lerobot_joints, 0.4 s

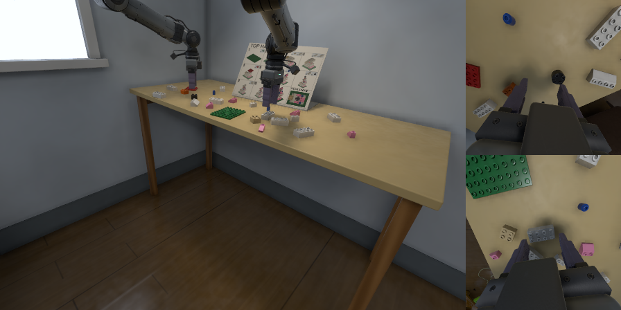R joints -15 14 -17 95 -34 -74 -46, 285 -182 805, 0 0 -100, 99 16 0, 62. L joints -25 5 3 100 -22 -74 -24, 259 267 803, 0 0 -100, -71 -70 0, 62. Torso joints 614. Base. Camera -490 -669 1026, 67 58 -46, 67 -74 5
{"right_j1.pos": -14.8, "right_j2.pos": 14.2, "right_j3.pos": -16.8, "right_j4.pos": 95.3, "right_j5.pos": -34.1, "right_j6.pos": -74.3, "right_j7.pos": -45.9, "right_grip.pos": 66, "left_j1.pos": -25.0, "left_j2.pos": 5.5, "left_j3.pos": 3.0, "left_j4.pos": 99.7, "left_j5.pos": -22.4, "left_j6.pos": -73.6, "left_j7.pos": -24.2, "left_grip.pos": 66, "t1.pos": 613.6, "forward.pos": 0.0, "left.pos": 0.0, "turn_left.pos": 0.0}

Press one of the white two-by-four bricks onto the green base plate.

{"right_j1.pos": -14.8, "right_j2.pos": 14.2, "right_j3.pos": -16.8, "right_j4.pos": 95.3, "right_j5.pos": -34.1, "right_j6.pos": -74.3, "right_j7.pos": -45.9, "right_grip.pos": 66, "left_j1.pos": -7.9, "left_j2.pos": 5.1, "left_j3.pos": 4.5, "left_j4.pos": 84.7, "left_j5.pos": -23.7, "left_j6.pos": -76.0, "left_j7.pos": -26.1, "left_grip.pos": 66, "t1.pos": 613.7, "forward.pos": 0.0, "left.pos": 0.0, "turn_left.pos": 0.0}
